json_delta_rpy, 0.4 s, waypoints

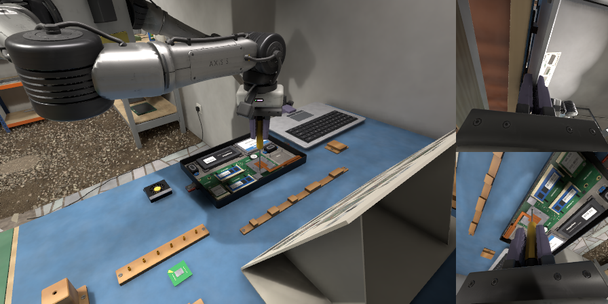R 582 -175 138, 0 0 -100, -100 -7 0, 16. L 639 231 12, 75 -66 0, 0 0 100, 5. Base. Camera 659 -672 406, -26 80 -54, 96 26 -7

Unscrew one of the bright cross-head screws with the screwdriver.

{"right": {"position": {"x": 2.3, "y": 0.8, "z": -4.7}, "rotation": {"roll": 0.0, "pitch": -0.4, "yaw": 36.6}, "grip": 0.00}, "left": {"position": {"x": 0.2, "y": 0.0, "z": 0.3}, "rotation": {"roll": 0.0, "pitch": -0.2, "yaw": 0.0}, "grip": 0.00}, "base": {"forward": -0.1, "left": 0.1, "turn_left": 0.0}}
